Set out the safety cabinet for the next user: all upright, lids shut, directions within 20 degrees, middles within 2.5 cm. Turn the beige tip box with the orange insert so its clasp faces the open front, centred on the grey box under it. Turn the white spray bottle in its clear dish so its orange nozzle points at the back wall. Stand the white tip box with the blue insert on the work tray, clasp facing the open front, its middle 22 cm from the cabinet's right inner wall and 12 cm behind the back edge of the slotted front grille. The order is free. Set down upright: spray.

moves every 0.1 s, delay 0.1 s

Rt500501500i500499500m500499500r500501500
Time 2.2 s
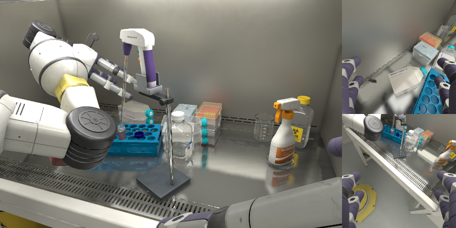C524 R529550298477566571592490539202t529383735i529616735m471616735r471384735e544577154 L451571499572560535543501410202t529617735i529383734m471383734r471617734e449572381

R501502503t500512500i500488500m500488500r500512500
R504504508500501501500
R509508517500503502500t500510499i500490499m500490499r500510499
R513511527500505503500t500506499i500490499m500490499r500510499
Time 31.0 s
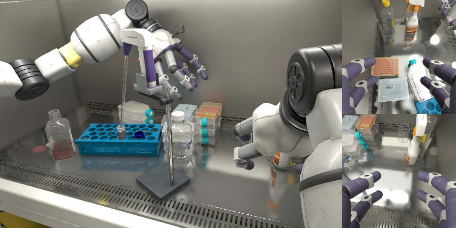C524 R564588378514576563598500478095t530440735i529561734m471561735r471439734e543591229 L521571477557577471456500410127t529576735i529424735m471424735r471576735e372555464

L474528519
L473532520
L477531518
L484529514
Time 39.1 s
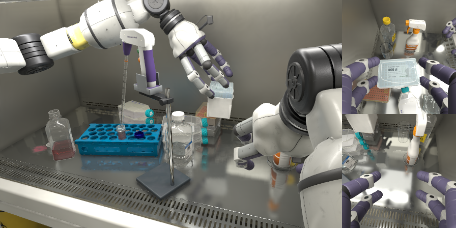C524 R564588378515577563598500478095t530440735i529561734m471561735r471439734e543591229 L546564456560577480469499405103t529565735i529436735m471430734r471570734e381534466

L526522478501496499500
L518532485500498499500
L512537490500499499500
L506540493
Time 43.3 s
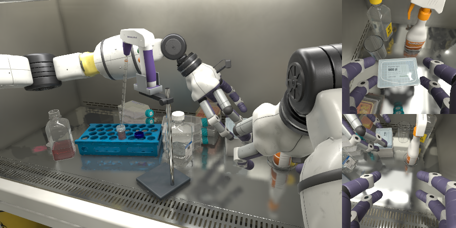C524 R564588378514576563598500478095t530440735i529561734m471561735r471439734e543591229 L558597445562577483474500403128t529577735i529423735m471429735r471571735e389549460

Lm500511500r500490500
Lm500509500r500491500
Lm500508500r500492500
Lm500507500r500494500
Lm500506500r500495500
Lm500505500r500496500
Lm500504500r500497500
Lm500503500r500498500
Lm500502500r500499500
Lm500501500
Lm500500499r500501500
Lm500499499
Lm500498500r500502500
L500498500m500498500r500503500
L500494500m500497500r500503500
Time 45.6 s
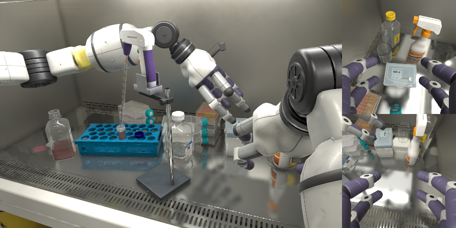C524 R564588378514576563598500478095t530440735i529561734m471561735r471439734e543591229 L556582449569572490489496401115t529570735i529430735m471430734r471570735e384546463

L483493525496484495500t500497500i500505500m500506500r500495500e472503508
L481494526496484496500t500501500i500497500m500496500r500503500e475502507
R499501503 L480494526497484498500
R497502508 L478494527497483500500t500502500
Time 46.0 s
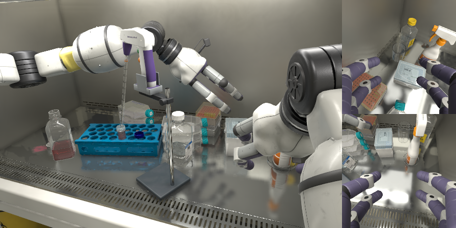C524 R564588378514576563598500478095t530440735i529561734m471561735r471439734e543591228 L549578460574567504514490401108t529568735i529434734m471435734r471566735e373547466

R494503518499499500500 L477498526497482502500
R492505529498499501500 L477503527497482503500
R488506539497499501500 L479508524496483504500
R485507546496499501500 L479511523496483504500e497497501
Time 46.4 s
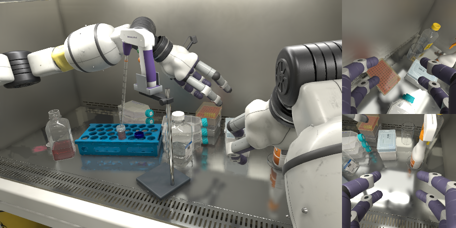C524 R561590387512578562598501479095t530440735i529561734m471561735r471439734e542590235 L539578472570569519539486409111t529569735i529432734m471431734r471569734e366547468

R483504551496500500500 L477510521496483505500e499496501
R482500552495501499500 L475508521497484507500e501495501
R484496551494502498500 L473507520498485508500e503494501
R489490552493503497500 L470503520500486509500e502490502
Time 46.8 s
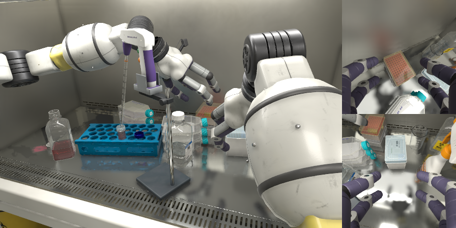C524 R555591408511583555598500480095t530440735i529561734m471561735r471439734e538582256 L528582482559575531561484422111t529569735i529432734m471431734r471569734e365546468

R496486552494504497500 L468500520502489510500e501487503
R504485552496505498500 L470498520504492511500
R511489547498504499500 L477497517504495509500
R516495540500503500500 L484499512503498507500
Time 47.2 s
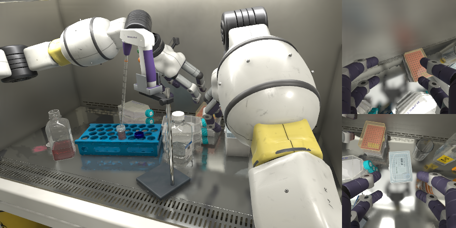C524 R554587430514588546597497475095t530440735i529561734m471561735r471439734e531564281 L515582491544580541573495432112t529569735i529432734m471431734r471569734e364542469

R515499529502503501500 L491499507502500505500
R512502519503503501500
R509502510504502500500
R505501504503501499500 L500500500
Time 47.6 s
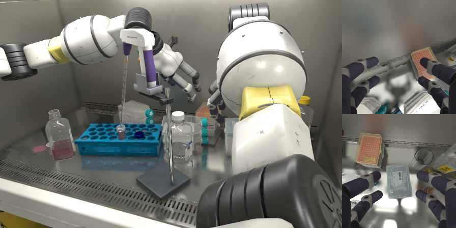C524 R560587441513589545596500472095t530440735i529561734m471561735r471439734e525551294 L512582494540581543573500432112t529569735i529432734m471431734r471569734e364540470

hold
hold
hold
R500503502
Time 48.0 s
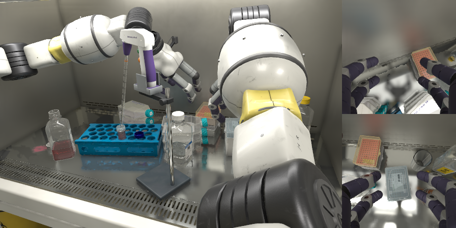C524 R560587441514588546596500472095t530440735i529561734m471561735r471439734e525552294 L512582494540581543574500432112t529569735i529432734m471431734r471569734e364540470

R500507505
R501513510e496496505
R502516514
R503518515501500500500
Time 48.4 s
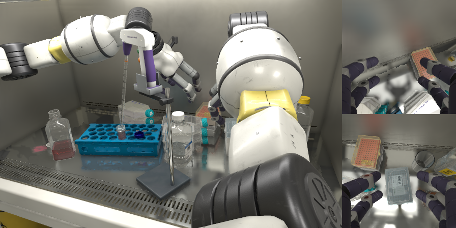C524 R561592445513588546596500472095t530440735i529561734m471561735r471439734e523551296 L512582494539581543574500432112t529569735i529432734m471431734r471569734e364540470

R502519515
R502514511
R502509507
hold
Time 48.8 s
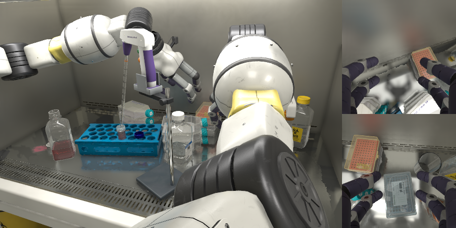C524 R562598450513588547596501472095t530440735i529561734m471561735r471439734e520549299 L512582494539581543574500432112t529569735i529432734m471431734r471569734e364540470

R500501501
hold
Rt500506500i500494500m500494500r500506500
Rt500512500i500488500m500488500r500512500
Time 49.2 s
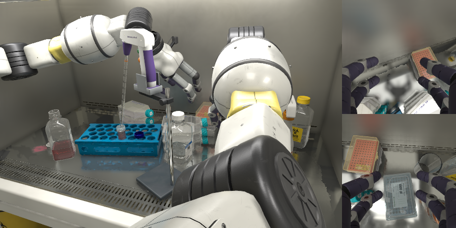C524 R562598450513587547596500472095t530440735i529560734m471561735r471439734e519549300 L512582494539581543574500432112t529569735i529432734m471431734r471569734e364540470

Rt500512500i500488500m500488500r500512500
Rt500503499i500495499m500495499r500505499
Rt500507498i500488497m500485497r500515497
Rt500515496i500477494m500472493r500528494
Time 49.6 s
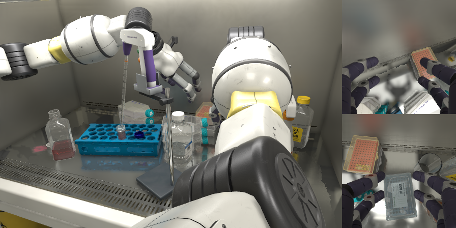C524 R562598450514587547596500472072t530451734i529549734m471553735r471447734e519549300 L512582494539581543574500432112t529569735i529432734m471431734r471569734e364540470

Rt500521494i500470492m500463490r500536490
R500500500t500512497i500483496m500468492r500532492
Rt500486504i500519506m500494500r500506500
Ri500526508r500506501
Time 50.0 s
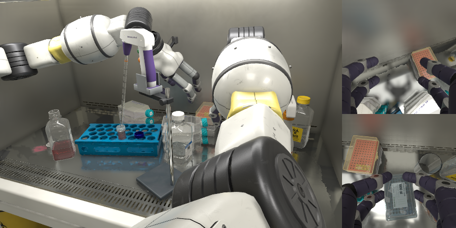C524 R562598450513587547596500472027t530470729i529522727m471552734r471448734e519550300 L512582494539581543574500432112t529569735i529432734m471431734r471569734e364540470

Rm500492500r500508500
Rm500490500r500509500
Rm500489499r500510499
Rm500488499r500512499
R499498499m500487499r500513499
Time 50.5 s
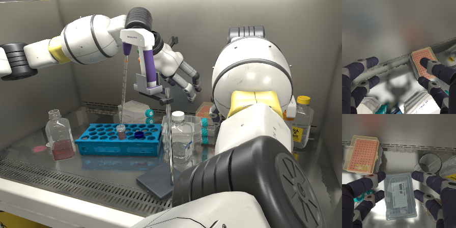C524 R562598450513587547596500472068t530453734i529547735m471553736r471447735e519549300 L512582494539581543574500432112t529569735i529432734m471431734r471569734e364540470

R499495498m500486498r500514498
R497490495500498500500m500485498r500515498
R494485491499496500500m500484497r500516497
R491483488498493499500m500483497r500517497
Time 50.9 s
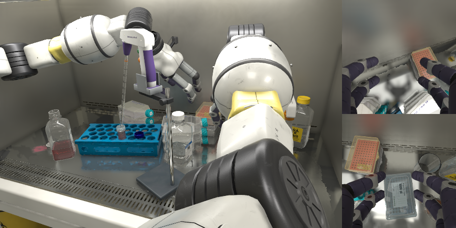C524 R561596449513587547596500473069t530453734i529547735m471552736r471447736e520550299 L512582494540581543574500432112t529569735i529432734m471431734r471569734e364540470

R488484485498489498500m500482496r500518496
R485488481497485499500
R484493477497483500500m500481496r500519496
R486497474497481500500m500480495r500520495e516508481
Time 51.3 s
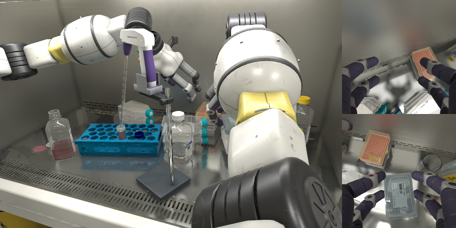C524 R555590443509588547599497487069t530453734i529547735m471552736r471448736e524553294 L512582494540581543573500432112t529569735i529432734m471431734r471569734e364540470

R487501470498481501500m500479495r500521495e517511479
R489503467498481502500m500478495r500522495e516512478
R491503466498481503500m500478495r500523495
R494504466498481503500m500477494r500524494
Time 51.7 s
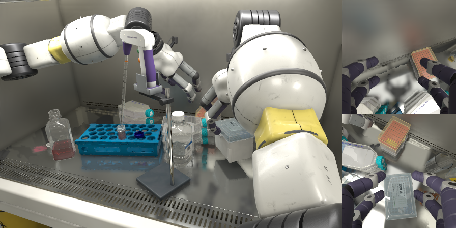C524 R549590430498588547599495514069t530453734i529547735m471552735r471448735e531560284 L512582494540581543573500432112t529569735i529432734m471431734r471569734e364540470

R496504465498481502500m500476494r500525494
R499505464498480502500m500475494r500526494
R502504465497480503500m500474494r500527494
R507503467497481504500m500473493r500528493
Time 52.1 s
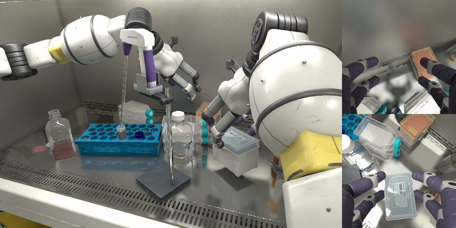C524 R546592416485589544591495541069t530453734i529547735m471552735r471448735e537565274 L512582494540581543573500432112t529569735i529432734m471431734r471569734e364540470

R509502471498482504500m500472493
R507501481498489502500r500529493
R503500493498496501500m500471493r500530492
Rm500470493r500531492
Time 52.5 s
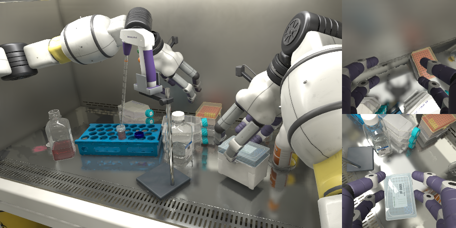C524 R548593403472589537579499561069t530453734i529547735m471552735r471448735e541565268 L512582494540581543573500432112t529569735i529432734m471431734r471569734e364540470

Rm500469493r500532492
Rm500468492r500533491
hold
R502500498500498500500m500467492r500534491
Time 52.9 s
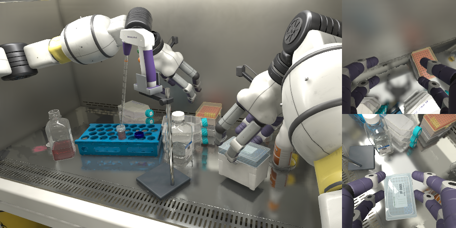C524 R548593403472589536579500562069t530453734i529547735m471552735r471448735e541564269 L512582494539581543574500432112t529569735i529432734m471431734r471569734e364540470

R510500489500491501500m500466491r500535490
R518500482500485502500m500465491r500536490
R523501482501484502500m500464491
R521504487501486502500r500537490
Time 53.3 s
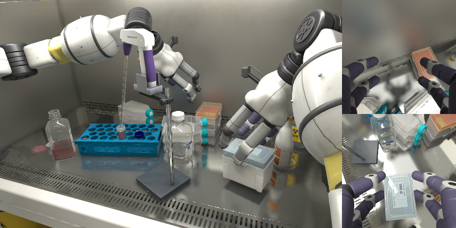C524 R552593399467589533571501571069t530453734i529547735m471552735r471448735e543561269 L512582494540581543574500432112t529569735i529432734m471431734r471569734e364540470

R517506492501490501500m500463490r500538489
R512509496500493500500m500462490r500539489
R506510498m500461490
R502509500m500460489r500540488
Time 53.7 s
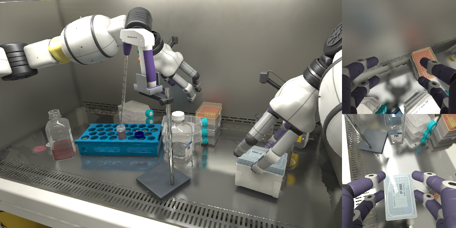C524 R559596395459587528557501582069t530453734i529547735m471552735r471448735e544556270 L512582494539581543574500432112t529569735i529432734m471431734r471569734e364540470

R500507500500500498500r500541488
R500504500m500459489r500542488
Rm500458488r500542487
Rr500543487
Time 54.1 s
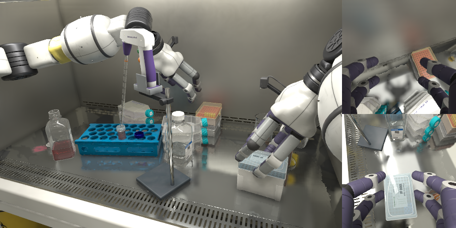C524 R559598395459587527556500583069t530453734i529547735m471552735r471449735e544557270 L512582494539581543574500432112t529569735i529432734m471431734r471569734e364540470

Rm500457488r500544487
Rm500456488
Rt500490500i500510500m500465490r500535489
Rt500486501i500515500m500471492r500529491
Rm500473492r500527491
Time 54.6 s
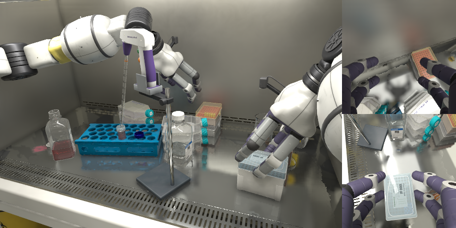C524 R559598395460587527556500583074t530450734i529549735m471552735r471449735e544557270 L512582494539581543574500432112t529569735i529432734m471431734r471569734e364540470

Rm500475493r500525492
Rm500477493r500524493
Rm500479494r500522494
Rm500481495r500520495
R500500500m500483496r500518496
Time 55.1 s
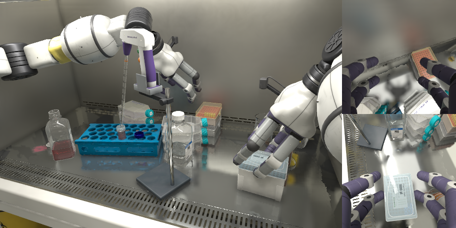C524 R559599395460587527557500582097t530439735i529562735m471552733r471448733e544557270 L512582494539581543574500432112t529569735i529432734m471431734r471569734e364540470

Rm500484497r500517497
Rm500486498r500515498
Rm500488498r500513498
Rm500489499r500511499
Rm500491499r500509499
Rm500493500r500508500
Rm500495500r500506500
Rm500496500r500504500
Rm500498500r500503500
Rm500499500r500501500
Rm500501500r500499500
Rm500502500r500498500
Rm500503501r500497501
Rm500505501r500496501
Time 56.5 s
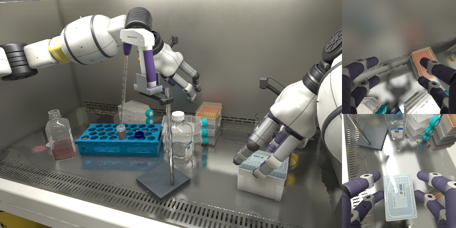C524 R559599395460587527557500582097t530439735i529562735m471555734r471446734e544557270 L512582494539581543574500432112t529569735i529432734m471431734r471569734e364540470

Rm500506501r500494501
Rr500495500
Rm500503500
hold
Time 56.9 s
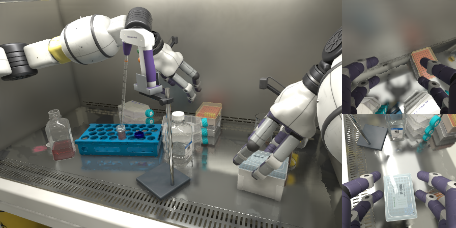C524 R559599395460587527557500582097t530439735i529562735m471561735r471440735e544557270 L512582494539581543574500432112t529569735i529432734m471431734r471569734e364540470

R500499500
R498495500
R495489501
R489482502501501501500
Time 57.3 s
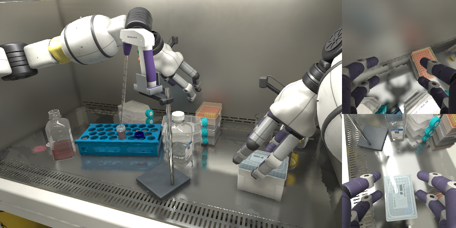C524 R559597395460587527557500582097t530439735i529562735m471562735r471439735e544557270 L512582494539581543574500432112t529569735i529432734m471431734r471569734e364540470

R481477502502501503500
R472476502503502505500e500509493
R463478501504504508500
R457487496504506510500
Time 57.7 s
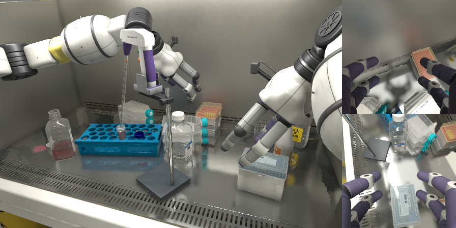C524 R549587396457585532560500580097t530439735i529562735m471562735r471439735e544559268 L512582494540581543574500432112t529569735i529432734m471431734r471569734e364540470

R453494490503508511500t500509500i500492500m500492500r500508500
R453501483500511512500t500512500i500488500m500488500r500512500
R457505478497512512500t500513500i500488500m500488500r500512500
R457510473495513512500t500506500i500490500m500489500r500505500
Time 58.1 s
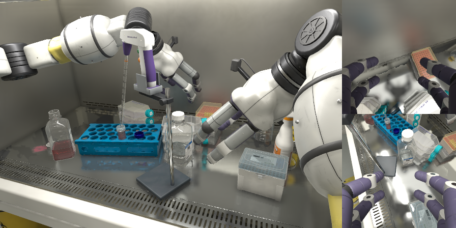C524 R530585391453578541571506570079t530449735i529553735m471553735r471447735e541575260 L512582494540581543573500432112t529569735i529432734m471431734r471569734e364540470

R458511472493514511500t500505500i500495500m500494500r500505500
R457510471492514509500t500503499i500498499m500498499r500503499
R456506473492514508500i500498500m500499500r500504500e498519473
R454503475492514506500m500499500e504510474
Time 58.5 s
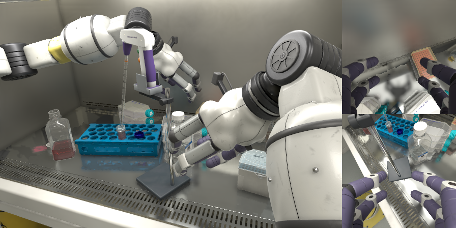C524 R512588380455576546584520550065t530455735i529546734m471546735r471453734e535592248 L512582494540581543573500432112t529569735i529432734m471431734r471569734e364540470

R453498478493514504500
R450492485495514502500
R449488493497514499500
R448484502499513496500
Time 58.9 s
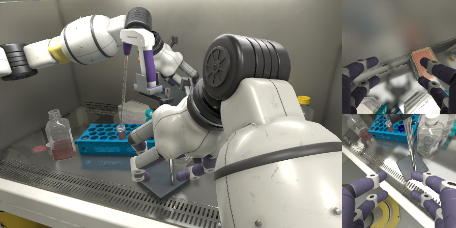C524 R492586372465579551593525526064t530456734i529545735m471545735r471455735e534597241 L512582494540581543574500432112t529569735i529432734m471431734r471569734e364540470

R450482509501512493500e500485529
R451483517504512491500e503477533
R455486521506511490500e494482537
R454490525509509491500e482492539
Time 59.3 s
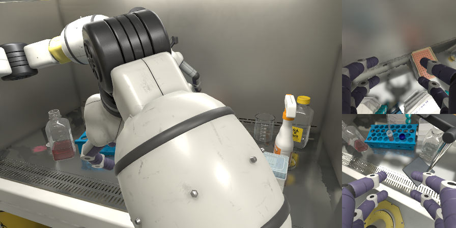C524 R472580377487580559599513506064t530456734i529545735m471545735r471455735e532592252 L512582494539581543574500432112t529569735i529432734m471431734r471569734e364540470

R456494527511508491500e477498536
R459499528513508491500e475503529
R460502528515506492500e475508520
R460507527516504494500e469522509
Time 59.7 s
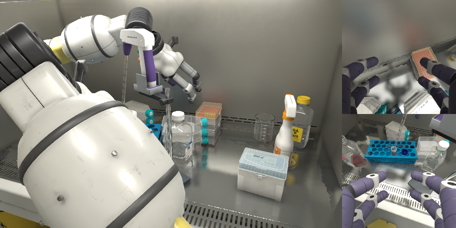C524 R455577390507570571600498492064t530456734i529545735m471545735r471455735e523590269 L512582494539581543574500432112t529569735i529432734m471431734r471569734e364540470

R462512527517501495500
R463515530518497497500
R468516531517493499500e493521481
R473517531515488500500e504515477
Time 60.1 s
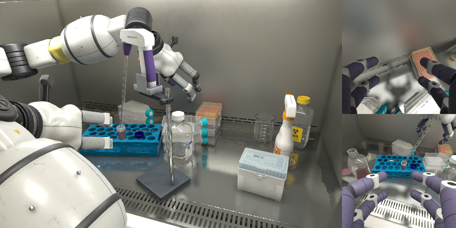C524 R439581403513551585599493489064t530456734i529545735m471545735r471455735e511598273 L512582494539581543574500432112t529569735i529432734m471431734r471569734e364540470

R478516532513484501500e513509476
R481513531510482502500e520501479
R485507529508480502500e525490485
R486500526506479503500e529480492
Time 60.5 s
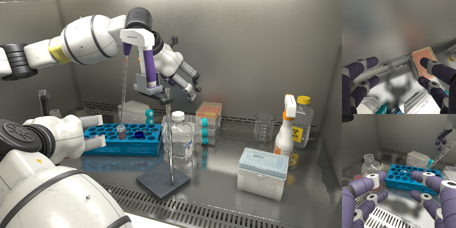C524 R428585417496537593600494507064t530456734i529545735m471545735r471455735e512601267 L512582494539581543574500432112t529569735i529432734m471431734r471569734e364540470

R486496523504479503500e531472499
R484491521503479503500e532463507
R482488518502480503500e531455513
R481484517502480503500e531444518
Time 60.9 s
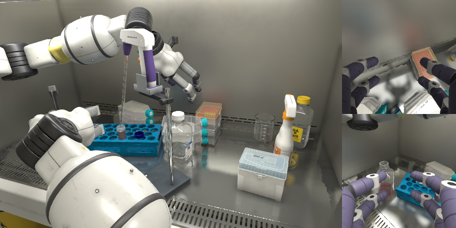C524 R419582427469531590594496534063t530456734i529545735m471545735r471455735e523591268 L512582494539581543574500432112t529569735i529432734m471431734r471569734e364540470

R480482515501480503500e529434523
R483481513500482503500e526429524
R488483512500486503500e520430523
R494486510500490502500e514439518
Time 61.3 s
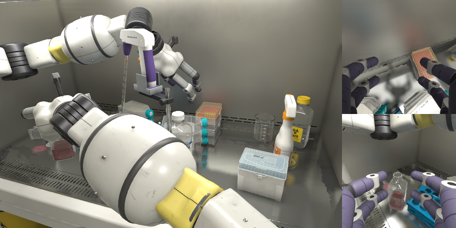C524 R409575432446528579582498557063t530456734i529545735m471545735r471455735e533567277 L512582494539581543574500432112t529569735i529432734m471431734r471569734e364540470

R498490507500494501500e509455512
Re505475506
hold
hold
